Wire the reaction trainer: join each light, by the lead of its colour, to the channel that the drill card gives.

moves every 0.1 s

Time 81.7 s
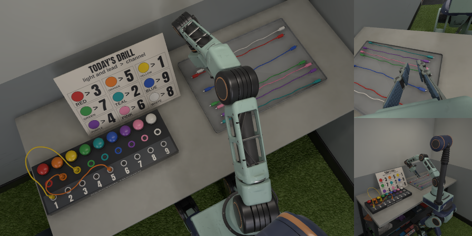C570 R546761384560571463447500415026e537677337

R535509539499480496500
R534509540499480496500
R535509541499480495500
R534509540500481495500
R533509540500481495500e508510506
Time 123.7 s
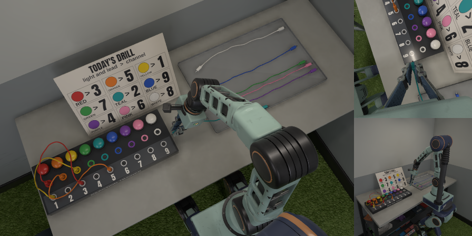C570 R495756331472595489463500593011e546634278

R456475494502502493500
R456481492503502491500
R456489489504502489500
R457499487505502487500
R458506485505503485500
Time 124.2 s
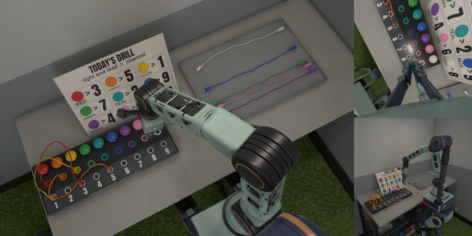C570 R471748325492600497466501594011e536635279

R459510484505503484500
R458511482505502484500
R459512483505502484500
R459513484505503484500e442534511
R458516486505502484500e440542508
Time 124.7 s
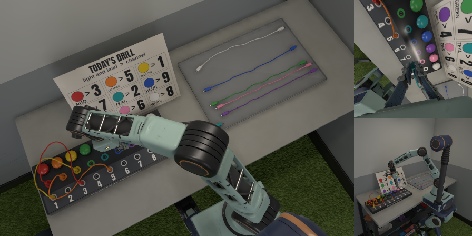C570 R449753316524597507471501596011e508649287

R458519490505501486500e440549503
R458522493504500488500
R461524496503499489500
R469525498502499492500
R478524499502499495500
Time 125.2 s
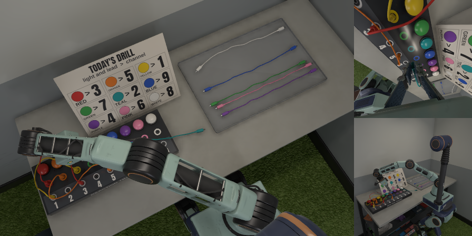C570 R427765312546588514471500596011e478680286

R489516500
R496510501500500500500
R499504501
hold
hold
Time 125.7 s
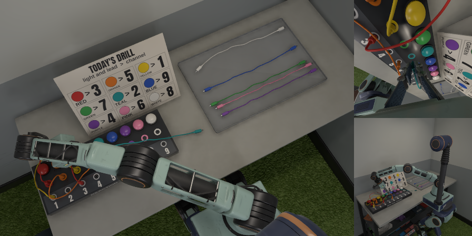C570 R424770312548587515471500596011e474687285

R500500500
hold
R500501500
R500506500
R499513500
